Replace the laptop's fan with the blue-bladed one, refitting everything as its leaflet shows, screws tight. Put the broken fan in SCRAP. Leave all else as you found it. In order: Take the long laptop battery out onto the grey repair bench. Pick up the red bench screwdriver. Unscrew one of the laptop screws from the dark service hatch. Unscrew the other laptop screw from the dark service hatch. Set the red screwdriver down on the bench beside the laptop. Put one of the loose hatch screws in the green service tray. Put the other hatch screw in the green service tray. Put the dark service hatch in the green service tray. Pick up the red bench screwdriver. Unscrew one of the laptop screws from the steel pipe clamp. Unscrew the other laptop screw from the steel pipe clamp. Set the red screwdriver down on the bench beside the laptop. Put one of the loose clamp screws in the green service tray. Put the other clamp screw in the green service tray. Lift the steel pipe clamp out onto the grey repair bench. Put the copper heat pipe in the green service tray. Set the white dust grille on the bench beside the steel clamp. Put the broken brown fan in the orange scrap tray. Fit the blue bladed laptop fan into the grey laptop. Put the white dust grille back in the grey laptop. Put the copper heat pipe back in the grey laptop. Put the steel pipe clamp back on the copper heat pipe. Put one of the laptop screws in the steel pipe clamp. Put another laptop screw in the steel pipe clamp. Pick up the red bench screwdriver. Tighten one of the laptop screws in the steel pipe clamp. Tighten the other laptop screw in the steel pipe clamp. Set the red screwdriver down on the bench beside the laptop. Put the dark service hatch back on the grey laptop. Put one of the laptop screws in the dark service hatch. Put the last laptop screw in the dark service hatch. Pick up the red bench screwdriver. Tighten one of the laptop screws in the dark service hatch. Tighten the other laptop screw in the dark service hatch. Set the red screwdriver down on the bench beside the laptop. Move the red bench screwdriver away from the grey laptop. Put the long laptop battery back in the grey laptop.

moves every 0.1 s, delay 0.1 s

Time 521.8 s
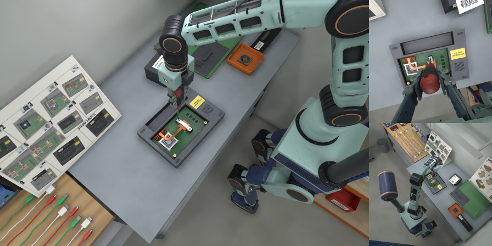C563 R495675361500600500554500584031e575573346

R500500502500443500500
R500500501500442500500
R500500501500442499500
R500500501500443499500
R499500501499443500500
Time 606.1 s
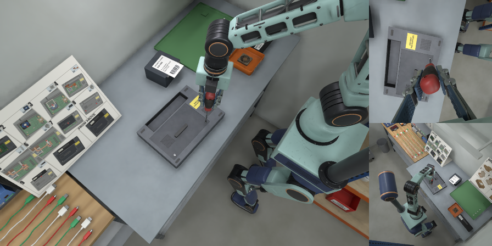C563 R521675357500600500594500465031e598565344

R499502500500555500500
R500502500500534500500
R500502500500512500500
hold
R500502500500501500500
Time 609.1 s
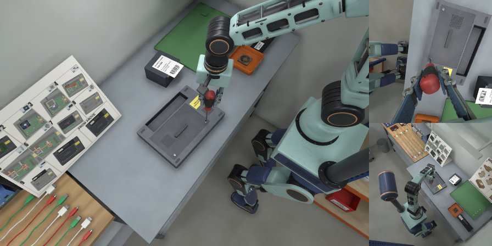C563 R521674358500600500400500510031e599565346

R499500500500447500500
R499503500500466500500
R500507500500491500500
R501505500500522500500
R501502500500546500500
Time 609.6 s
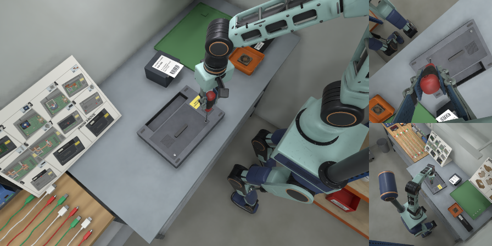C563 R521675358500600500411500455031e598565346

R501501500500557500500
R501501500500558500500
R501501500500559500500e499500495
R501501500500558500500
R500501499500558500500
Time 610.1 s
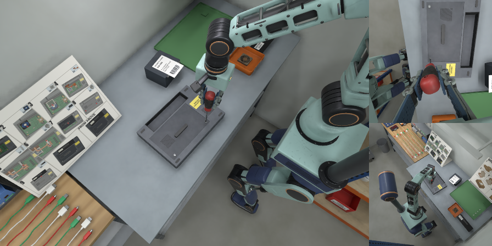C563 R522675358500600500416500555031e599565345

R500501499500558500500
R500501499500559500500
R500502499500559501500
R500502499500558501500
R500501500500558501500
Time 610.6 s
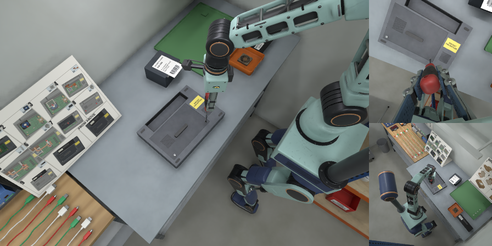C563 R522675358500600500508500600031e599565344

R499501500500559500500
R499501500500560500500
R499501499501559500500
R500502499501558501500
R500502500500558501500
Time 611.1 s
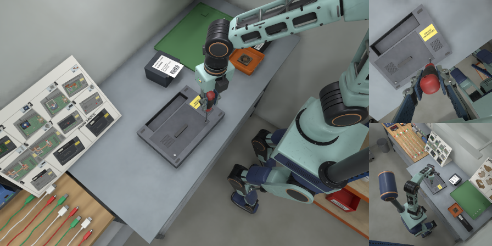C563 R521675357500600500592500539031e598565344

R499501501500558500500
R499501501500558500500
R500501500501558500500
R500501500501558500500
R500501501500554500500
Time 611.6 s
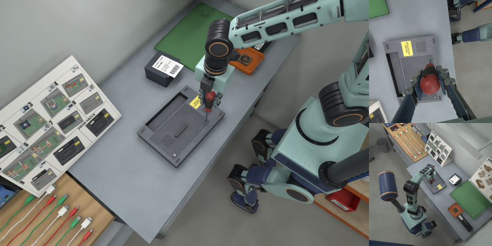C563 R521675357500600500577500436031e598565343

R500501501500534500500
hold
hold
hold
R500498500
R499495500500496500500
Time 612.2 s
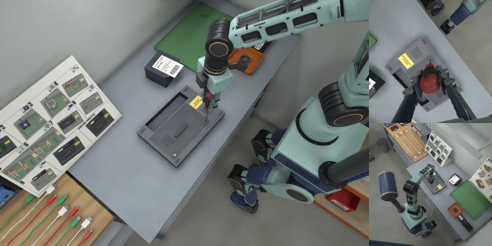C563 R521675358499600500545500411031e598565343

R499495499500476500500
R500497499500454499500
R501499499500444499500
R501500500500443500500
R501500500500442500500
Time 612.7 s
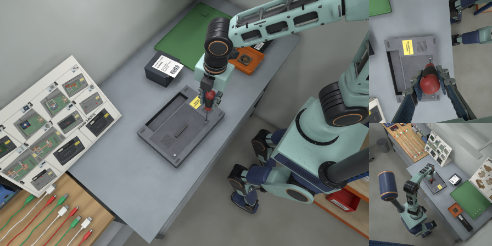C563 R521674357500600500591500459031e598565343

R501500500499442500500
R501500500499442500500
R501500501500443500500
R501499501500443500500
R500499501500443499500
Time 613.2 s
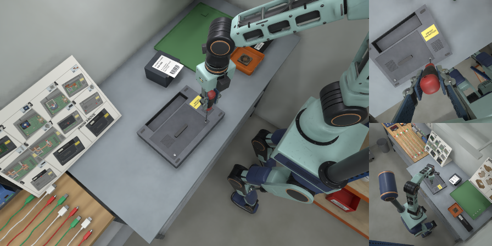C563 R522674357500600500579500561031e599565344

R500500501500442499500
R500500501500442500500
R500500501500443500500
R500500501500442500500
R500500501500442500500
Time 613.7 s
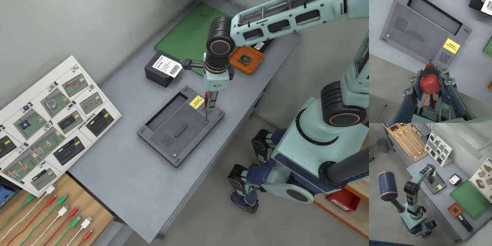C563 R522674358500600500483500599031e599565344

R500500501499443500500
R499499500500443499500
R499500500500442500500
R499500500500442500500
R499500501500443500500
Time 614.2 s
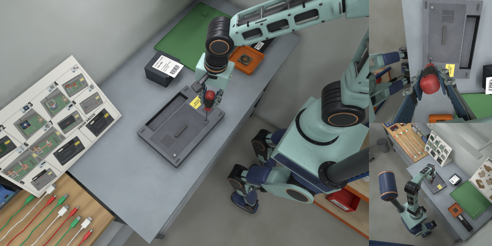C563 R521674358500600500405500531031e599565345

R499500500500442500500
R499500500500446500500
R500503499500466500500
R500506500500492500500
R500505500500522500500e497501497
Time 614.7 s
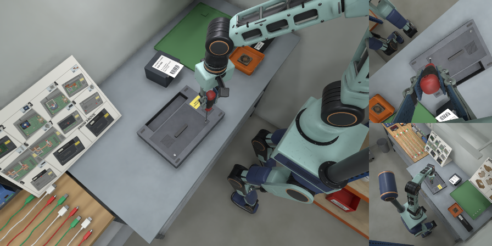C563 R521675358500600500413500451031e599565346

R501502500500546500500e498500496
R501501500500556500500
R501501500500559500500
R501501500500559500500
R501501499500558500500
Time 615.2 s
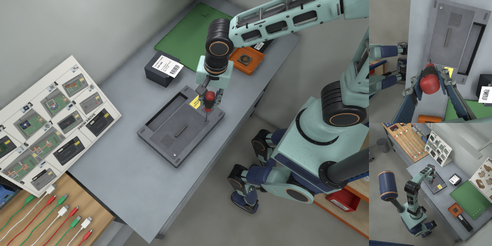C563 R521675358500600500406500535031e598565345

R501501499500559500500
R500501499500559500500
R500501499500559500500
R500501499500558500500
R500501499500557501500
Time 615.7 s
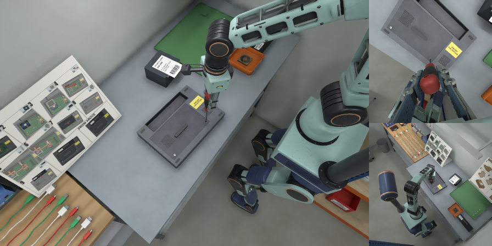C563 R522675358500600500488500599031e598565344

R500501499500558501500
R500501499500559501500
R499501500500558500500
R499501500500558500500
R499501500500558500500
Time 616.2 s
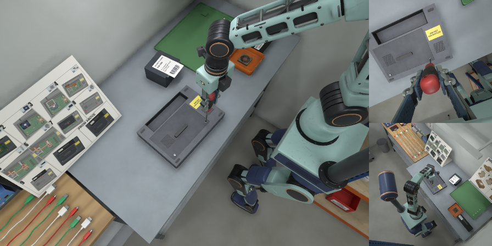C563 R522675357500600500582500558031e598565344

R499501500501558501500
R499501500501558500500
R499501500500558500500
R500501501500558501500
R500501500501558501500
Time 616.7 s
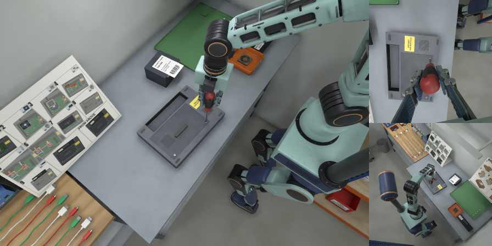C563 R521675357500600500589500454031e598565343

R499501500501553500500
R499501500500534500500
R500501501500512500500
R500501500500502500500
R500501500
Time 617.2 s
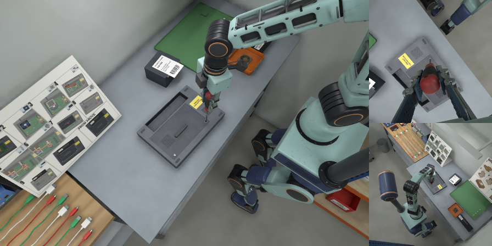C563 R521675357500600500545500411031e598565343

hold
R500498500
R500495500500495500500
R500495500500475500500
R501497499500454500500
R501499499500445500500
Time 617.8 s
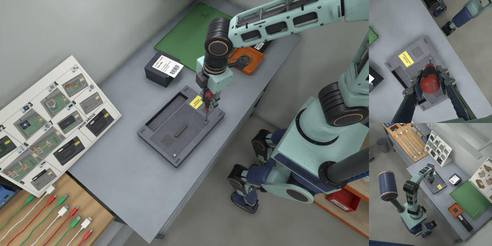C563 R521674357500600500559500419031e598565343

R501500500500443500500
R501500500500443499500
R501500500499443499500
R501500500499443500500
R501500501500442500500
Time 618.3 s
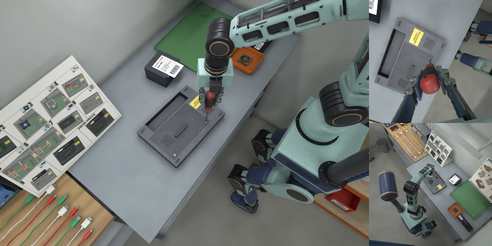C563 R521674357500600500599500511031e599565343

R501499501500443500500
R500499501500442499500
R500500501500443500500
R500500501500442500500
R500500501500443500500
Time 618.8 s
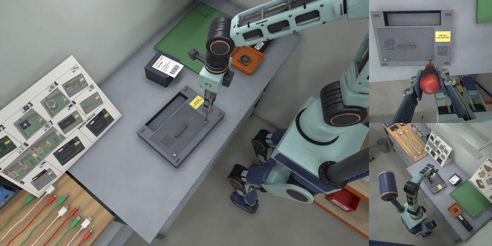C563 R522674358500600500536500593031e599565344

R500500501500442499500
R500500501500443499500
R499499501499443500500
R499500501499442500500
R499500500500442500500e499501497
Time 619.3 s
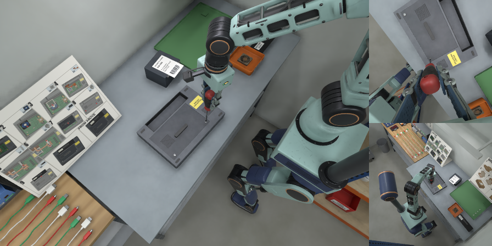C563 R522674358500600500435500576031e599565345

R499500500500442500500
R499499499500442500500
R499500501500443500500
R499501500500447500500
R500503500500467500500
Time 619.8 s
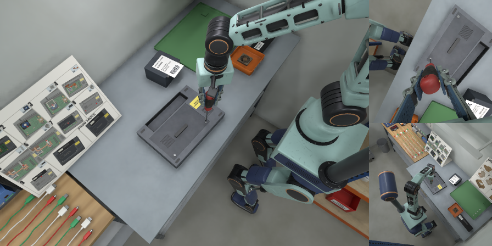C563 R521674358500600500403500478031e599565345

R500506500500492500500
R500505500500522500500
R501502500500545500500
R501501500500556500500
R501501500500559500500
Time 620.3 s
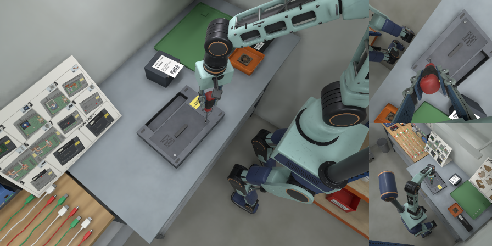C563 R521675358500600500402500482031e598565345

R501501499500559500500
R501501499500558500500
R501501499500559500500
R501501499500558500500
R500501499500558501500
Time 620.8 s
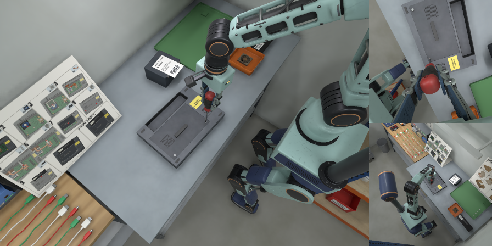C563 R522675358500600500438500578031e598565344

R500501499500559501500
R500501499500559500500
R500501499500557500500
R500501499500557500500
R499501499500558501500
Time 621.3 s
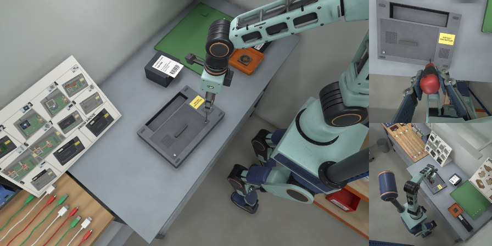C563 R522675358500600500540500592031e598565344

R499501499500558500500
R499501500500558500500
R499501500500558501500
R500501500500557501500
R499501500500558500500
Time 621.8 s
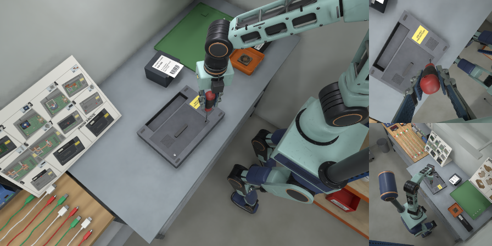C563 R521675357500600500600500507031e598565343

R499501500500558500500
R499501500501557500500
R500501501501554500500
R500501501500533500500
R500501500500512500500
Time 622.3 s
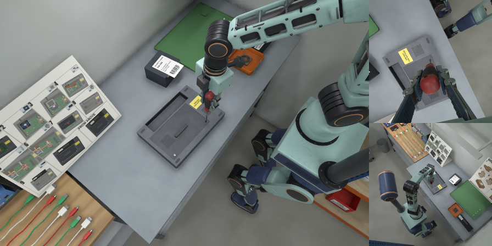C563 R521675357500600500555500416031e598565342

hold
hold
R500498500
R500495500500496500500
R501495500500476500500
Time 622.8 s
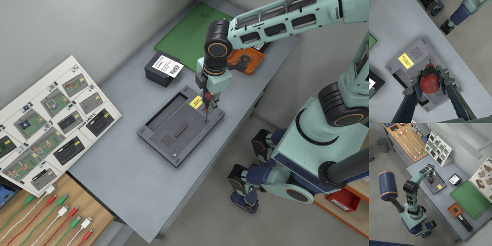C563 R521675357500600500545500411031e598565342

R501497500500454500500
R501499500500444500500
R501500500499442500500
R501500500499443499500
R501500500500443499500
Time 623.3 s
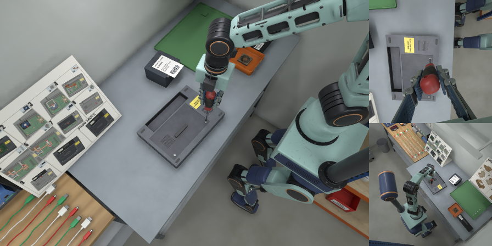C563 R521674357500600500595500469031e599565343

R500500500500442500500
R501500500500442500500
R501499501500443500500
R501499501500442500500
R500500501499442500500
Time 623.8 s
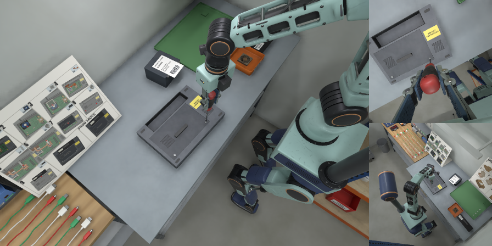C563 R522674357500600500572500569031e599565344

R500500501499443499500
R500500501500442499500
R500500501500443500500
R500500501500442500500e500500497
R499500501500442500500
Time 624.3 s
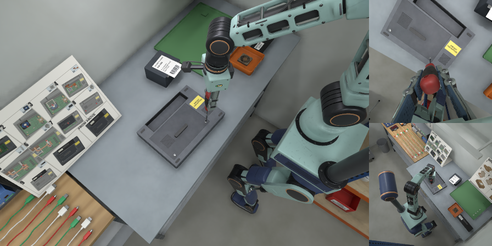C563 R522674358500600500473500596031e599565344

R498500500500442500500
R499499501500442500500
R499499500499443500500
R499500500500443500500
R499500500500443500500
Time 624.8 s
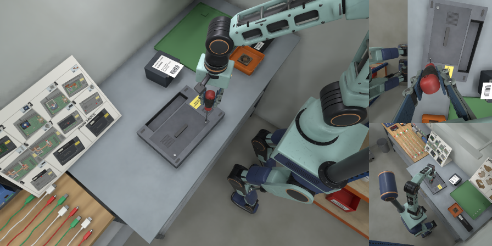C563 R521674358500600500402500520031e599565344

R500501500500446500500
R500503500500466500500
R500506500500492500500
R500505500500522500500
R501502500500546500500
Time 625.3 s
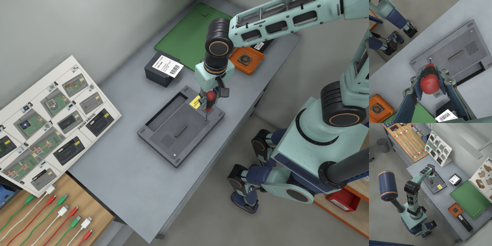C563 R521675358500600500412500452031e598565345

R501501500500556500500
R501501500500557500500
R501501500500558500500
R501501500500559500500
R501501499500559500500
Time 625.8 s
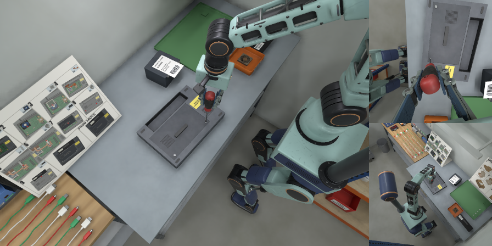C563 R522675358500600500410500545031e598565344

R500501499500559500500
R500501499500559500500
R500501499500558500500
R500501499501557500500
R500501499501558501500
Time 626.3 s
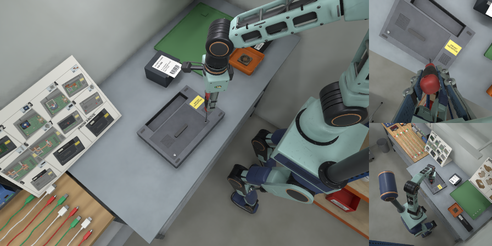C563 R522676358500600500498500600031e598565344

R500501500500559501500
R500501500500559501500
R499501500500558500500
R499501500501557500500
R499501500501558500500
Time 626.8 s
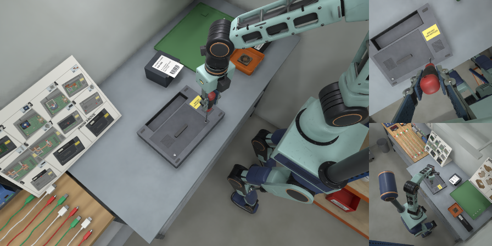C563 R522676357500600500587500549031e598565343

R499501500501558500500
R499501501500559500500
R500501501501558500500
R500501501501558500500e499500495
R500501500501553500500
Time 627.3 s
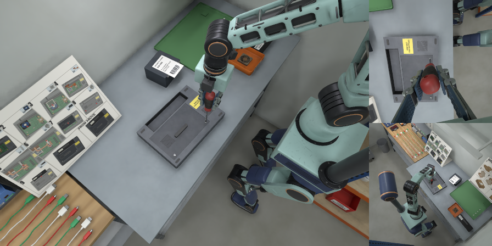C563 R521676357500600500583500445031e598565343

R500501500501533500500
R500501501500512500500
hold
R500501500
hold
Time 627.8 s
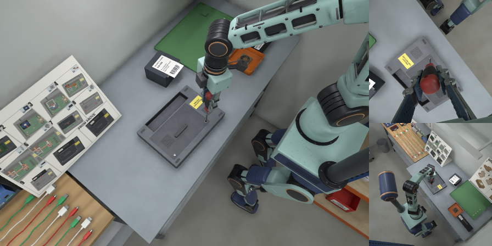C563 R521676358499600499545500411031e598565341

R500498500
R500495500500496500500
R500495499500476500500
R500497499500454500500
R500499500500443499500
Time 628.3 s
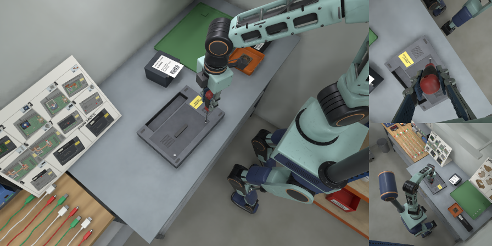C563 R521674357499600500558500418031e598565342

R501500499500442499500
R501500500500444500500
R501500500499443500500
R501500500499443500500
R501500500500442500500
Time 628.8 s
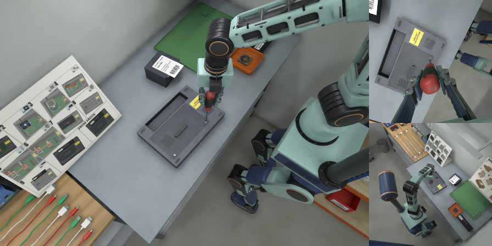C563 R521674357500600500599500511031e599565342

R501499501500442500500
R501499501500443500500
R500500501500443500500
R501500501500442500500
R500500501500441499500
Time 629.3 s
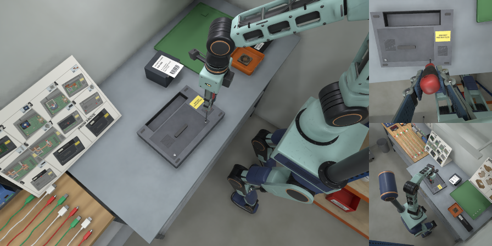C563 R522674358500600500537500593031e599565343

R500500502500443499500
R499500501500442500500
R499500501499442500500
R499499501500442500500
R499500501500442500500
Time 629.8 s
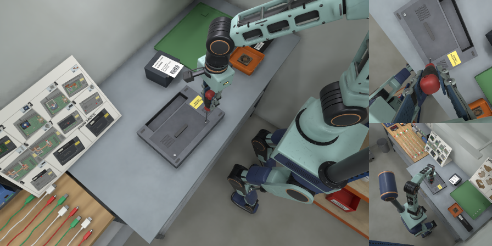C563 R522674358500600500435500576031e599565344

R499500500500443500500
R499500500500442500500
R499500500500442500500
R499500499500446500500
R499500500500466500500
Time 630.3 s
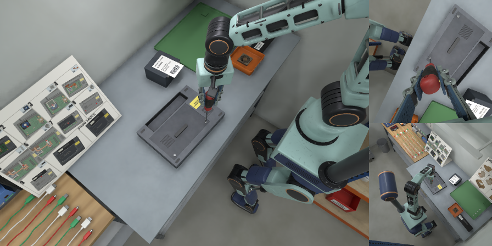C563 R521674358500600500402500478031e599565345

R500499500
hold
R500500500500500500500
R500500500
R500501500
